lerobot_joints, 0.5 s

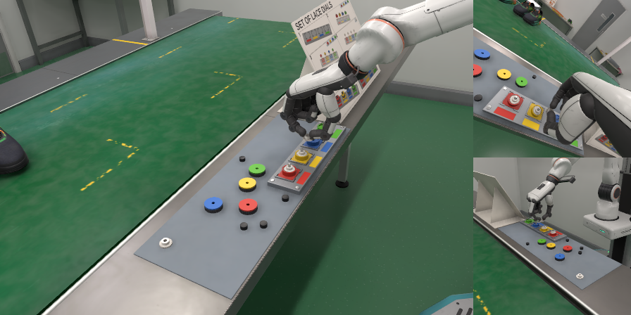R joints -11 1 116 -18 29 9, 621 117 56, 3 1 -100, 100 6 3, 0, tips 25 50 155, 26 79 157, 9 62 99, -14 58 88, -31 57 80. Torso joints 312. Camera 183 839 551, 57 -61 -55, -76 -65 -6
{"j1.pos": -11.4, "j2.pos": 1.1, "j3.pos": 115.9, "j4.pos": -18.4, "j5.pos": 28.7, "j6.pos": 9.0, "grip.pos": 0, "thumb_x.pos": 24.7, "thumb_y.pos": 49.6, "thumb_z.pos": 154.7, "index_x.pos": 26.3, "index_y.pos": 79.0, "index_z.pos": 156.9, "middle_x.pos": 8.7, "middle_y.pos": 61.8, "middle_z.pos": 98.9, "ring_x.pos": -14.2, "ring_y.pos": 58.4, "ring_z.pos": 88.3, "little_x.pos": -30.8, "little_y.pos": 56.9, "little_z.pos": 79.8, "t1.pos": 311.9}

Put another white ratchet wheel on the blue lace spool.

{"j1.pos": -4.2, "j2.pos": 2.4, "j3.pos": 115.6, "j4.pos": 0.3, "j5.pos": 26.6, "j6.pos": -16.8, "grip.pos": 0, "thumb_x.pos": 24.9, "thumb_y.pos": 51.2, "thumb_z.pos": 153.9, "index_x.pos": 26.6, "index_y.pos": 77.4, "index_z.pos": 155.6, "middle_x.pos": 9.0, "middle_y.pos": 61.8, "middle_z.pos": 99.3, "ring_x.pos": -14.3, "ring_y.pos": 58.6, "ring_z.pos": 88.2, "little_x.pos": -30.3, "little_y.pos": 56.9, "little_z.pos": 79.6, "t1.pos": 311.9}
